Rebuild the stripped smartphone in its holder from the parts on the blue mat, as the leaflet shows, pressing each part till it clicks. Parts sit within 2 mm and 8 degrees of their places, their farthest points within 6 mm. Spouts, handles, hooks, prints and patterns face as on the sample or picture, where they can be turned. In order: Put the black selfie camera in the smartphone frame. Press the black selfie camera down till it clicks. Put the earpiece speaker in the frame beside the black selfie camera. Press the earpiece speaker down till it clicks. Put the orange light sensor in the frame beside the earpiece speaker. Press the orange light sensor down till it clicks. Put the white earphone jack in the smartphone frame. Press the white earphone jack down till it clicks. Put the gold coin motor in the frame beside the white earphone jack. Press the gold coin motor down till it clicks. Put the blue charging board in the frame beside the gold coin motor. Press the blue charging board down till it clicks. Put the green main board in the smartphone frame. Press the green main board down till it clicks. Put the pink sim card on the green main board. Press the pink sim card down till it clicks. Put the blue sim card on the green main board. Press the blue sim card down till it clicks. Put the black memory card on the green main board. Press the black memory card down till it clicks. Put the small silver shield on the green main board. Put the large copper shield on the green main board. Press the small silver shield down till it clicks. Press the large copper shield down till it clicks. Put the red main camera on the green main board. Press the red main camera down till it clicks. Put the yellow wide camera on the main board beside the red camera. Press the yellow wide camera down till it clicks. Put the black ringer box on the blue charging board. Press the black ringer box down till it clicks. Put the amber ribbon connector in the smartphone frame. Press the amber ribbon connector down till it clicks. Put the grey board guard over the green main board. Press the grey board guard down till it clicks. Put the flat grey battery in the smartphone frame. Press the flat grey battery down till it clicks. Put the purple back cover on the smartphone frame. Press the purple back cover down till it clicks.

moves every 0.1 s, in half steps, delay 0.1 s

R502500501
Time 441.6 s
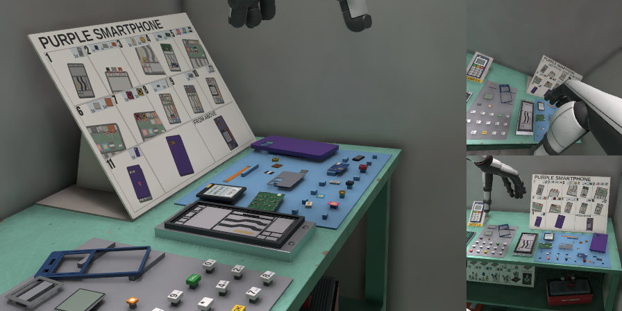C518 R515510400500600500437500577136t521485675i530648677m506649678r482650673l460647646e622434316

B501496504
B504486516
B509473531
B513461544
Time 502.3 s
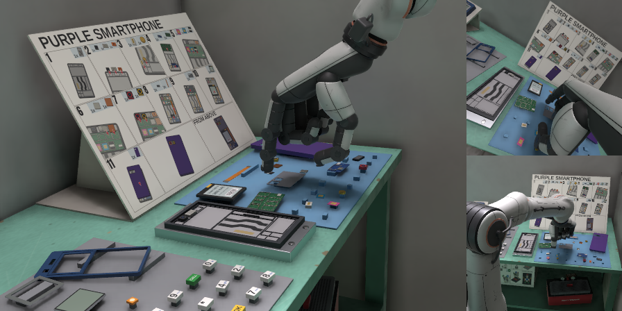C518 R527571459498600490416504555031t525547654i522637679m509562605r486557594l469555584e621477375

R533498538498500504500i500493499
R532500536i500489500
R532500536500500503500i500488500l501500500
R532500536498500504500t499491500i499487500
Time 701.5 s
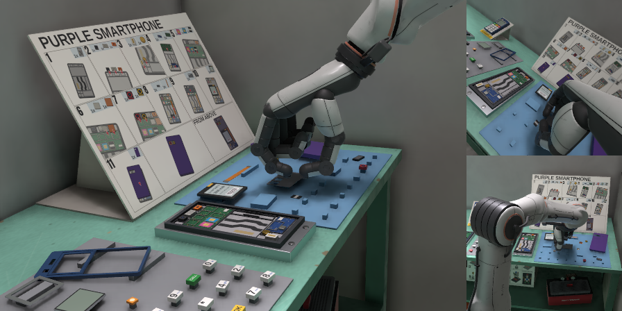C518 R521578460495599489402497519000t525554652i526581654m509561602r486557591l470556582e613480387

R497500503497464500500
R496500501499464501500
R497498500500464500500t500499500
R497498500499464499500
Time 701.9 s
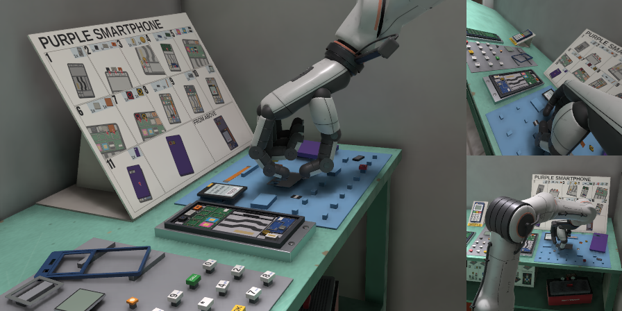C518 R520578460497599488400497495003t524549655i525585657m509562606r486557594l470556584e609482394

R497500500499464499500
R497500500497464500500
R496498498497464500500
R496498498500466500500
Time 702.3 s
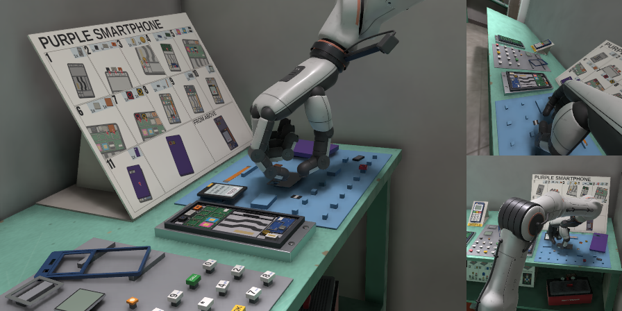C518 R519578461501599487406497467003t524549654i525585657m509562606r486557594l470556584e604486402

R496500498500466500500
R497500500499464499500
R497500500499464499500
R496498498499468499500
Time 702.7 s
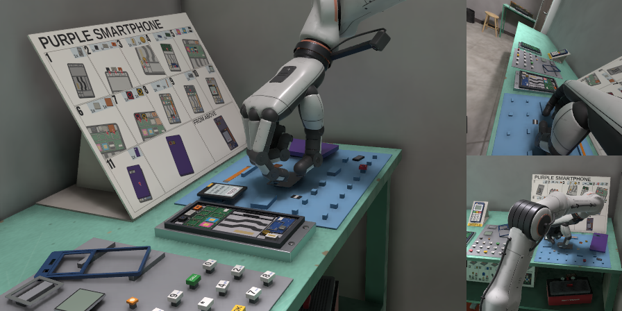C518 R518578461505599489418497442003t524549654i525585657m509562606r486557594l470556584e598491409

R496498498499472499500
R499500499499484499500
hold
R501498499
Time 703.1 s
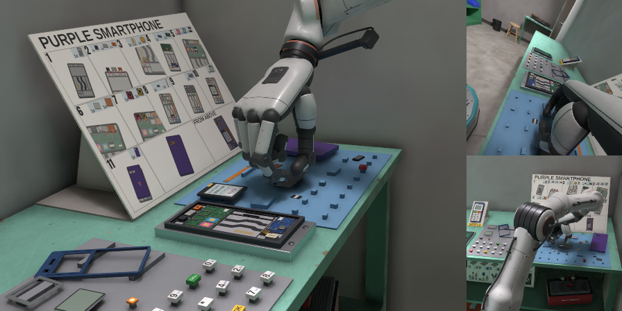C518 R518578461507599489429498430003t524549654i525585657m509562606r486557594l470556584e593496413

hold
R500498500500500500500
hold
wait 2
R506506494
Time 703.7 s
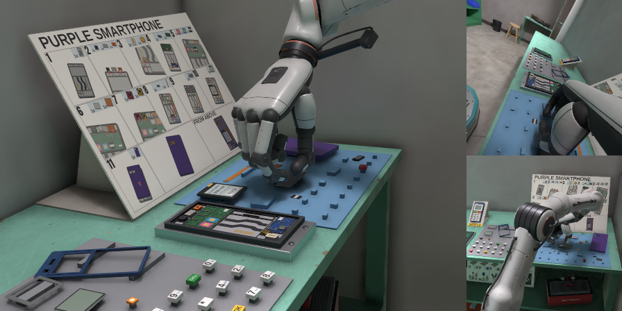C518 R518578461507599489429497430003t524549654i525585657m509562606r486557594l470556584e593496414

R509516489
R510524487i500500499m499500500
R509526492
R506524494
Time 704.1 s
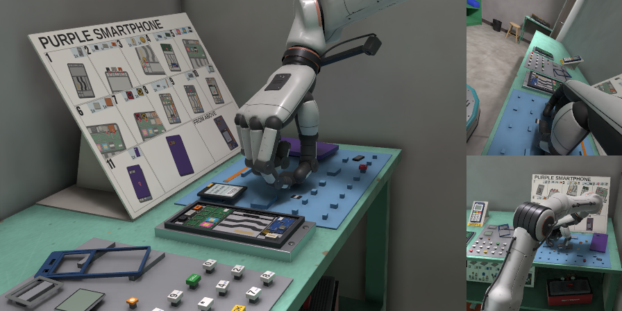C518 R519582459507599489429497430003t524548654i525585656m509562606r486557594l470556584e594495413

R503520497i501500500
hold
R500502500
Rt500500501
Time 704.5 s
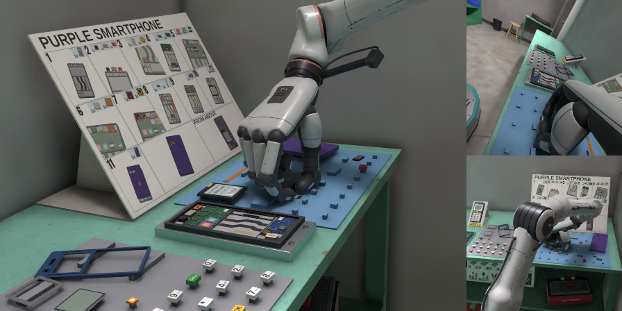C518 R520586459507599489429498430003t525549654i526585656m508562606r486557594l470556584e594496413

R501502499
Rt500502501i500498500
Rt500504501i500496501m501500500
Ri499496501
Rt500503501i500495500
Rt500503500i500495500
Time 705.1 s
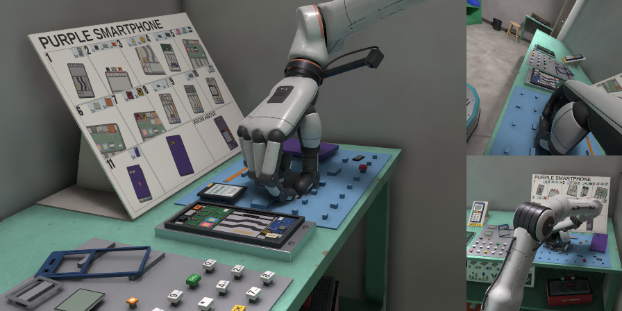C518 R520586459507599489429497430000t525552654i526581657m509562606r486557594l470556584e594495413

Rt500498500i500499500
Rt500500499i500499499m500500498r500500498l501500498
Rm500500496r500500496l501501497
Rt500501500m500500496l501501496
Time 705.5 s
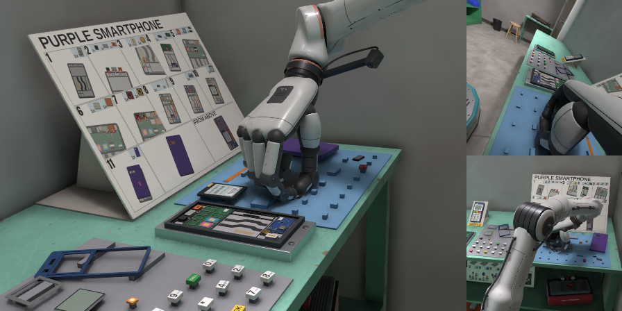C518 R519586459507599489429497430000t525553654i526578656m509562605r486557593l470556584e594496413

Ri500499500m500500496r500501497l500501497
hold
hold
R501498499m500500499r500500499
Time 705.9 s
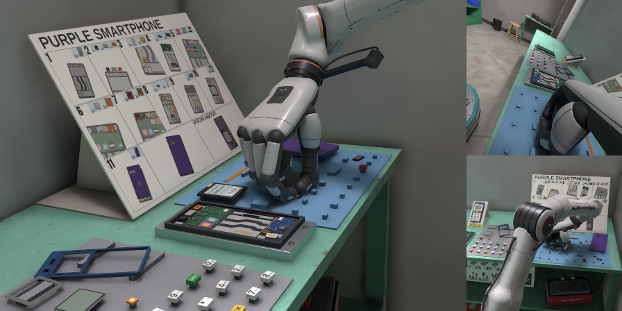C518 R519586459507599489429497430000t525553654i526579656m509562600r486558589l470557580e594496413

R501494499t500500501
R501488499
R500478500m500500501r499500501l500499501
R493462493500498500500
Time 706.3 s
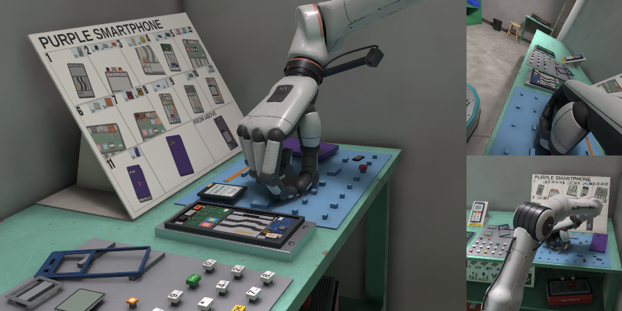C518 R520584459507599489429498430000t525553654i526578656m509562599r486558588l470557580e594495412

R482446484500494500500
R458448465500490500500m499500501r500500501l501500501
R439462448500486500500
R426482438500484500500
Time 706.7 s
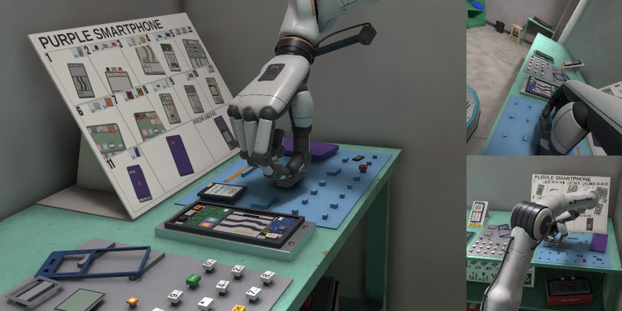C518 R513574453508599489433497426000t525553655i526578656m509562600r486557590l470556581e590495410

R425492436500486500500m500500501
R428502436499486501500
R436506445499488501500
R449514455499490501500
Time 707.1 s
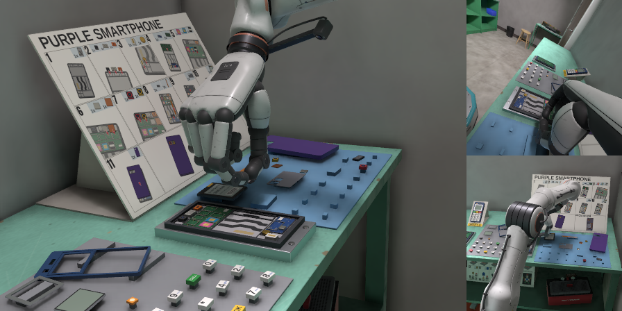C518 R497573440510599490442498419000t525553655i526578656m509561601r486557590l470556581e581500408

R464518468500494503500
R479518481500498503500
R493512493
R500506500
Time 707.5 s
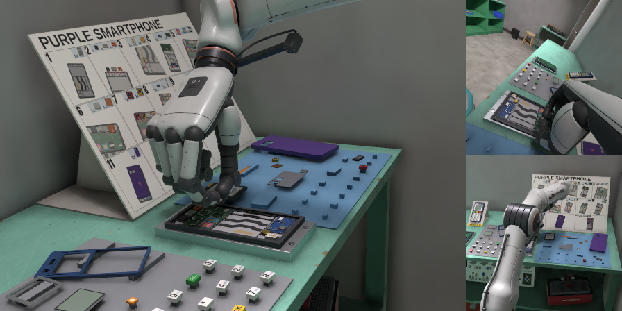C518 R489577434510599491445498416000t525553655i526578656m509561601r486557590l470556581e577502407

hold
hold
R501498499
hold
hold
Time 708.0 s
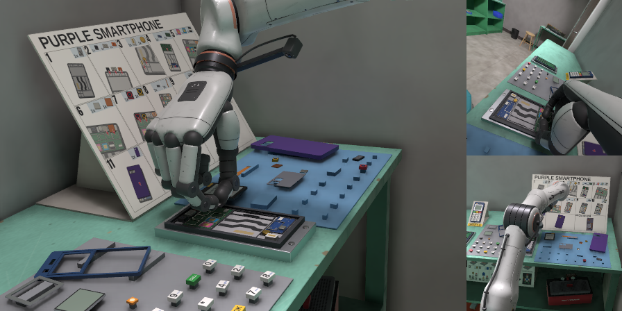C518 R489578434509599491445497416000t525553655i526578656m509561601r486557590l470556581e577502407

hold
R501504499500498500500
R500510500
R500514500
R501512499
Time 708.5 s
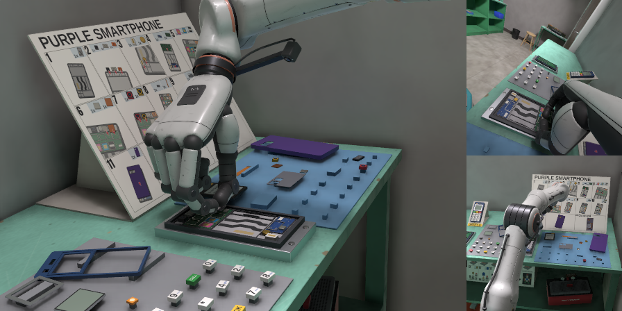C518 R489579434510599491446497416000t525553655i526578656m509561601r486557590l470556581e577502407

hold
hold
hold
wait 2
Rt500499500i500501500
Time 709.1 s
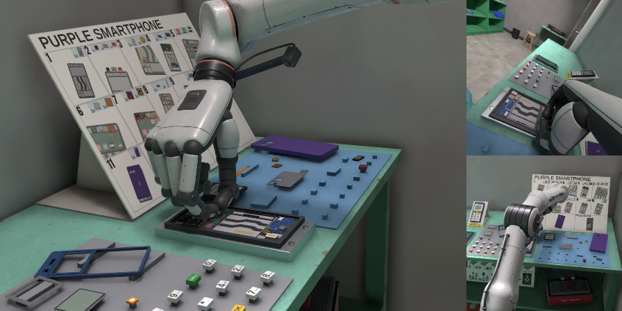C518 R489581434510599491446497416000t525553655i526578656m509561601r486557590l470556581e577503407

Rt500498500i500502500
Rt500497500i500503500
Rt500497500i499503500
hold
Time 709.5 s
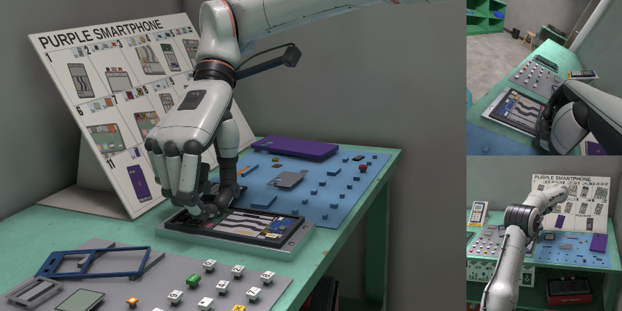C518 R489581434509599491446497416000t525551655i526580656m509562601r486557590l470556581e577503407

Ri499502500
hold
Ri500501500
hold
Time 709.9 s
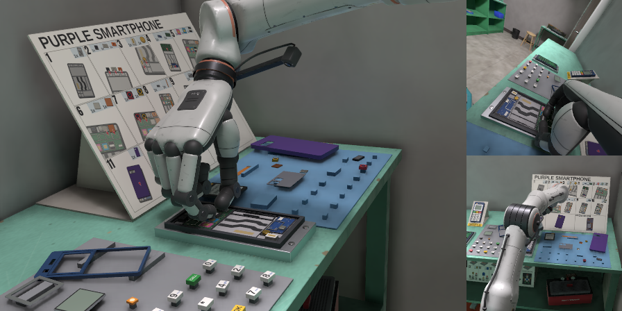C518 R489581434509599491446497416001t525549655i526582656m509562601r486557590l470556581e577503407

hold
Rt500506500i500501500m500500504r500500504l500499503
hold
hold
